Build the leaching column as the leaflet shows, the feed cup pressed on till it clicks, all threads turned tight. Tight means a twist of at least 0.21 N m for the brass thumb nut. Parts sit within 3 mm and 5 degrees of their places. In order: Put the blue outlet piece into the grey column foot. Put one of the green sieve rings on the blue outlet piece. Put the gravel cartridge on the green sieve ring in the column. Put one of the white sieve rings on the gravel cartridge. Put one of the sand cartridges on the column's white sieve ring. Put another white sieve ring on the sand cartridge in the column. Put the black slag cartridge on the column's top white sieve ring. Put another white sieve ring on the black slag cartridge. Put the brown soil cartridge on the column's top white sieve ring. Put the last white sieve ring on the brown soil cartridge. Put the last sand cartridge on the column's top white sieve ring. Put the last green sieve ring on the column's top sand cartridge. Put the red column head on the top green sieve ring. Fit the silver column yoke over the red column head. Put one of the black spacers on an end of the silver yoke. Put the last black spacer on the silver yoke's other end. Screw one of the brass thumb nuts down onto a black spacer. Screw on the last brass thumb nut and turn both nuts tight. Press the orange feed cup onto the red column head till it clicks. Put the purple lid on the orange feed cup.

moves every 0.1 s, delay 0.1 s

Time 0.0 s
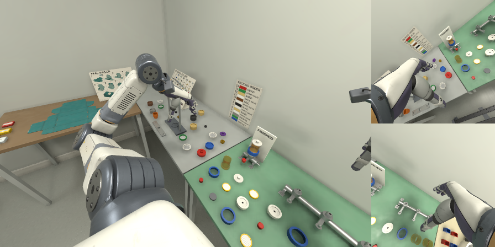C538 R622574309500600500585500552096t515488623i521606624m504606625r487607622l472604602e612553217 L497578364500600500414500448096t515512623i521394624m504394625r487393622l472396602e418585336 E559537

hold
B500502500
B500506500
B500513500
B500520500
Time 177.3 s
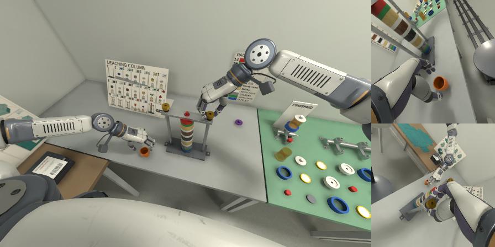C552 R523589332500600500400500492020t514530624i524566625m505563625r490541557l478541552e610551287 L448646328500600500401500489064t515492624i524413625m506413626r490460566l479461560e369559282 E515551

R500499500500521500500i497484495r500502499
R500499500500522500500e509486491
R500499500500522500500
R501500500500522500500t508526490
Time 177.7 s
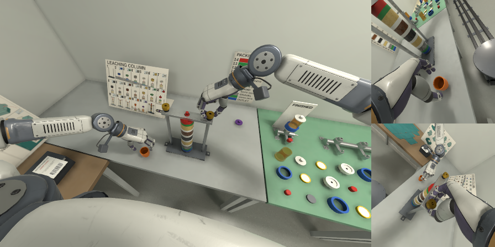C552 R523590332500600500403500523019t510530623i524565625m505564625r490543556l478541551e614548283 L448646328500600500401500489064t515492624i524413625m506413626r490460566l479461560e369559283 E515551

R500500501500522500500
R500499501500523500500
R500499501500523500500t510526490m500487495
R501499501500523500500
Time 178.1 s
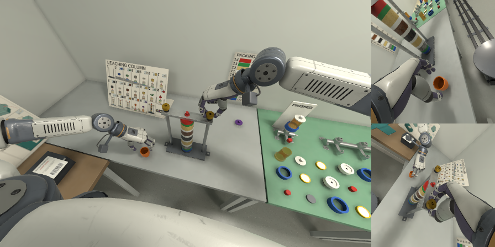C552 R523590332500600500414500550019t510530623i525565625m505563625r490543556l478541551e616543281 L448647328500600500401500489064t515492624i524413625m506413626r490460566l479461560e369559283 E515551

R500500501500523500500t512526490
R500500500500523500500
R500500500500523500500
R500499500500523500500t513527490e493486503
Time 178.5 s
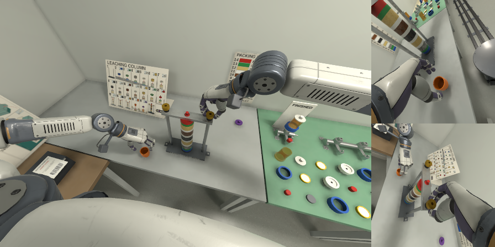C552 R523590332500600500429500571019t510530623i525565625m506563625r490543556l478541551e616540281 L448647328500600500401500489064t515492624i524413625m506413626r490460566l479461560e369559283 E515551

R500499501500523499500
R500500501500523499500t515527490i496485495m500488495
R498500499500518500500t514527489i497484494m500494497
R497499498
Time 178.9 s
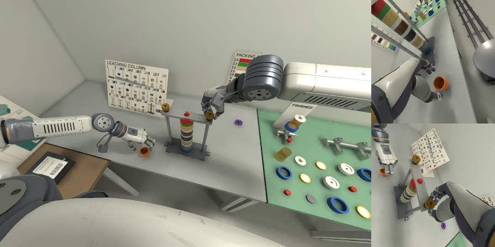C552 R523590332500600501455499589016t510531623i524565625m506558623r490543556l478541551e613536282 L447647328500600500401500489064t515492624i524413625m506413626r490460566l479461560e368559282 E515551

R497499498499504500500
Rt516526489i496483494m500496498
hold
Rt513520493i497487496m500497499
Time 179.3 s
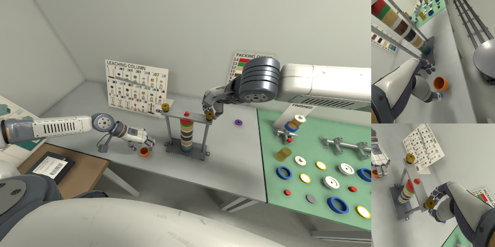C552 R524590332501600500458500591014t511532623i522565625m506556622r490543556l478541551e612536282 L447647328500600500401500489064t515492624i524413625m506413626r490460566l479461560e368559282 E515551

Rt503506499i501495499m500500501
Rt498498500i501501500m500503501
Rt498496500i502503500m500506501
Rt500495500i501505500m500508501
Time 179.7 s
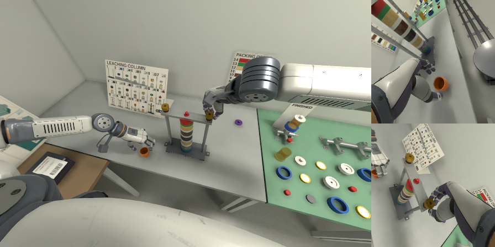C552 R523590332500600500459500591017t509530623i523567625m505557623r490543556l478541551e612535282 L447647328500600500401500489064t515492624i524413625m506413626r490460566l479461560e368559282 E515551

Rt504491500i501508500m500514501r500498504l500499502
Rt507492501i500504500m501514501r500499503l501498505
Rt505495501i500501500m501508501r500498507l500499504
Rt503499501m501502501r500500504
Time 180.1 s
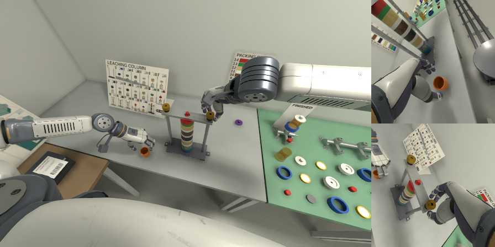C552 R523590332500600500458500591038t514520624i524573625m506574624r490541560l478540555e612535283 L448647328500600500401500489064t515492624i524413625m506413626r490460566l479461560e369559283 E515551

Ri499499500r500500504l500500502
R500500500500497500500t500501500r500500502
R500501500500483500500t500501500r500500502
R500501500500471500500r500500502l500500502
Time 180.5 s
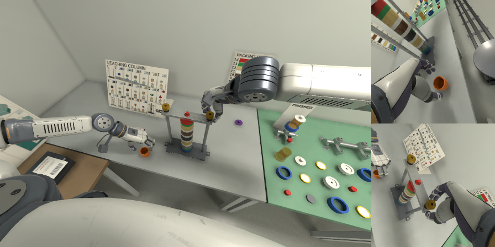C552 R523590332501600500451500587037t515521624i523572625m507573625r490541564l478540557e613536282 L448647328500600500401500489064t515492624i524413625m506413626r490460566l479461560e369559283 E515551

R501500501500475501500r500500502
R500499500500488501500r500499501
Rr500499501l501500501
hold
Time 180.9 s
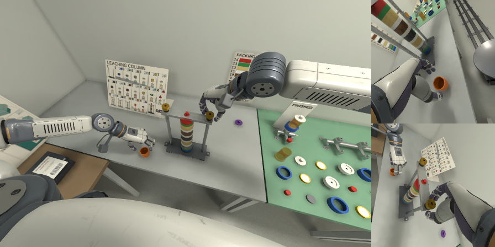C552 R523590332500600500433500574036t515521624i523572625m507573625r490541566l478540559e615539280 L447647328500600500401500489064t515492624i524413625m506413626r490460566l479461560e368559283 E515551

Rl501499501
hold
hold
hold
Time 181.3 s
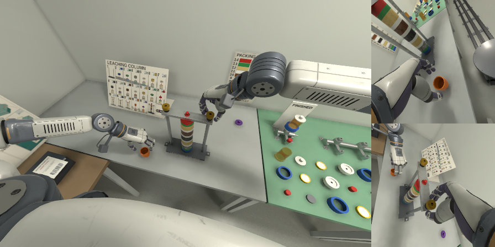C552 R523590332500600500433500574036t515521624i523572625m507573625r490540566l479539560e616539281 L448647328500600500401500489064t515492624i524413625m506413626r490460566l479461560e369559283 E515551

R500500499
hold
hold
hold
Rt500511500i500489500m500489500
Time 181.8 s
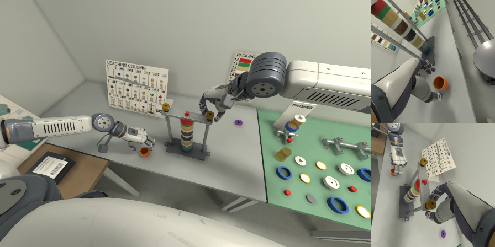C552 R523590331500600500433500574036t515521624i523572625m507573625r490540566l479539560e616539280 L448647328500600500401500489064t515492624i524413625m506413626r490460566l479461560e369559283 E515551

R500499500t500507499i500498500m500497500r500500499l500500499
Rt500503500i500497500m500497500l500501500
R500500500m500495500
Rt501511498i499493499m499493499r500500499l500500499
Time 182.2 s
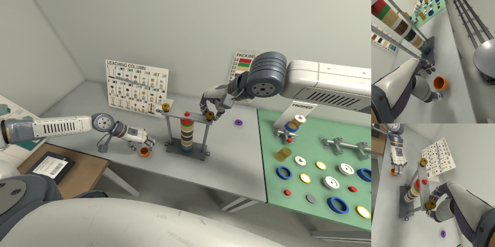C552 R523589331500600500433500574026t515526624i524568625m507565625r490540566l479540560e616539280 L448647328500600500401500489064t515492624i524413625m506413626r490460566l479461560e369559283 E515551

Rt502522493i499488497m499490496r500500497l500500497
R500501500500504500500t502522493i499488497m499491496
R500500500500509500500r500500497l501501497
R500500500500515500500t502520494r500500497e496491502
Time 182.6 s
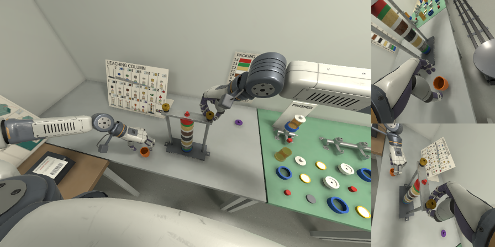C552 R523590331500600500437500578022t514529624i524566625m506564625r490540563l479540556e615538281 L448647328500600500401500489064t515492624i524413625m506413626r490460566l479461560e369559283 E515551

R500500500500518500500l501501498
R500500500500520500500t505521493i498488497m500490496r500500497l500500498
R500500500500520500500t505520494i498489497l500500498
R500500500500520499500t507522493i498488497m500489496r500501497l500500498
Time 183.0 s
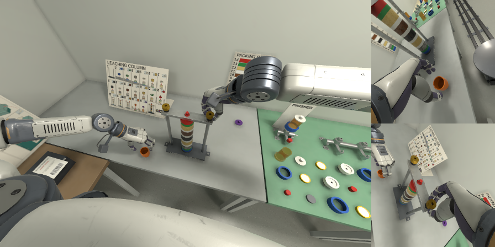C552 R523590331499600500458500591020t511529624i524565625m506564625r490540559l479540554e613535282 L448647328500600500401500489064t515492624i524413625m506413626r490460566l479461560e369559283 E515551

R500500500500520499500t509525491i497487496m499488495l500501498
R500500500500521499500t510528490i497485495m499488495
R500500500500520500500t512528490r499501499l500501498
R500500500500513500500
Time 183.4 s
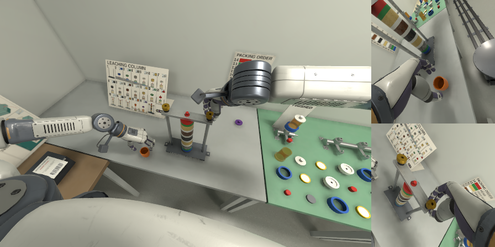C552 R523590331500600500484500599018t508531623i525564625m506563625r490541557l478541552e608533286 L448647328500600500401500489064t515492624i524413625m506413626r490460566l479461560e369559283 E515551

Rt515527490m500488495r500501499
hold
R501500500500501500500t517528489i496485495r500502499
Re499495499
Rt518528489
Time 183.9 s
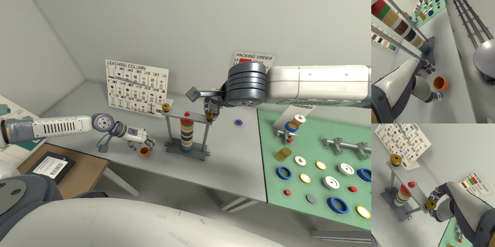C552 R523590331500600500488500599018t507531623i525564625m506563625r490543556l478542551e607533286 L448647328500600500401500489064t515492624i524413625m506413626r490460566l479461560e369559283 E515551

hold
Rt519528489i496484494
Rt510514496i498492497m500494497 L500506500t500495500i500506501m501505500
R500499500t499500500i500499500m500500501 L500517500
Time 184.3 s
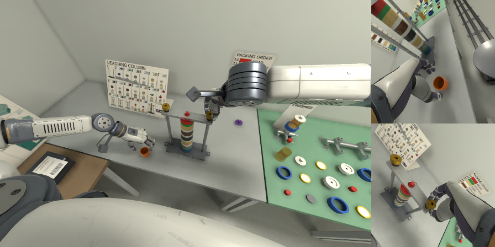C552 R523590331500600500487500599019t508530623i525565625m506563625r490543556l478542551e607532286 L448647328500600500401500489063t515492624i524415625m506414626r490460566l479461560e369559283 E515551

Rt499498500i500502500m500502500 L499523499t500495500i500506500m500505500
Rt500496500i500504500m500504500 L499520500t500496500i500504500m500505500
R500499500t503489500i500510500m500510500r500499502l500499501 L500512500t500496500i500505500m500505500
Rt506476500i499521500m500522500r500498505l500498505 L500506500501500500500t500496500i500505500m500505500
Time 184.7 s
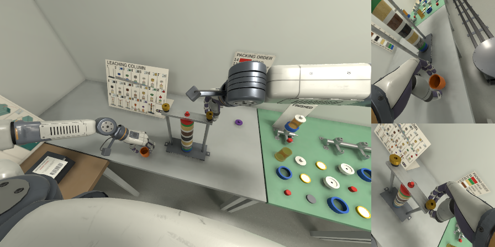C552 R523589331500600500488500599029t508525623i526570625m506569625r490543556l478542551e607532286 L447654328500600500401500489050t515486624i524422626m506421626r490460566l479461560e370562285 E515551

R500497500t506480500r500499504l500499504 Lt500496500i500506500m500506500
R501495501t505488501i498511500r500498506l501498504 Lt500496500i500506500m500506500
R505496504r500499505l501499504 L500500500t500496500i500506500m500506500
R511503509l501499504 Lt500501500i500506500m500506500
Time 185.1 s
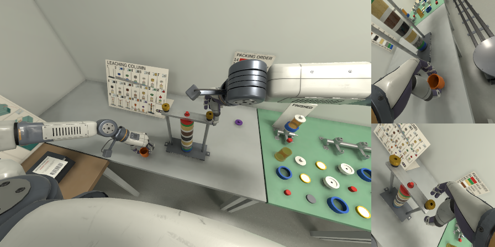C552 R523588331500600500489500599066t514506624i524588626m506587625r490541562l478539556e607531286 L447655328500600500401500489040t515483625i524428626m506427626r490460566l479461560e370562285 E515551

R518512514r500500502 Lt500493499i499503499m500503499
R525520519r500500502 Lt501480496i499508498m500507497r500499498l500500498
R530524523500499500500l500500501 Lt503468491i498512496m499511495r500500497
R533528525 Lt503468491i498514496m499514495r500500497l501500497
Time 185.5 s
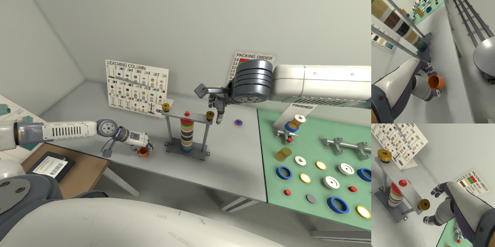C552 R531593337500600500488500599067t515506625i524588626m506588625r490541566l479539559e613537283 L447655328500600500401500489037t515481624i524430625m506429625r490460565l479461559e370562285 E515551

R533528525 L501497501t503468490i498517495m499516494r500500497
R533529525e512516491 L501490502t503469491r500500497l501499497
R533529525e510514492 L503482507r500500497
R533530525 L507474515r500500497l500500498
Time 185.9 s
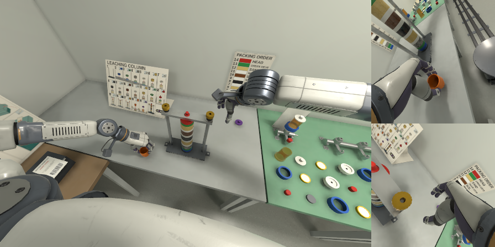C552 R543604347500600500488500599067t515506625i524588626m506588625r490541566l479539560e618543279 L448653328500600500401500489036t515480624i524430625m505429625r490460561l479460555e370561285 E515551

R533529525 L513468524500499500500m500515495r500499497l500500498
R532530525500499500500 L517462531500498500500
R532530526 L519459534500497500500r500499498l500499498
R531530526 L521457535500496500500
